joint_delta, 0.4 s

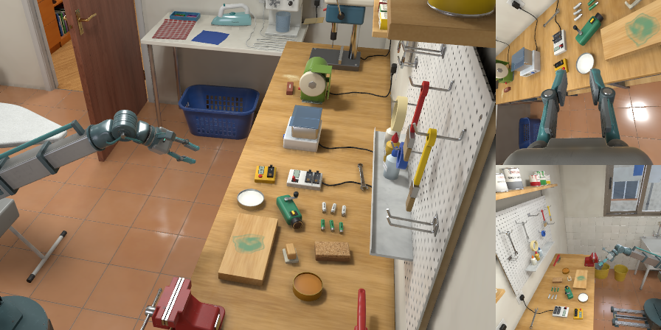R joints -11 116 146 146 13 -62 30, 883 212 304, 74 35 -57, -6 -82 -57, 32. Torso joints 499. Base. Camera 1336 -979 1199, -18 78 -60, 98 22 0

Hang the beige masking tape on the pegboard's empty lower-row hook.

R500501500500501499500500 T530
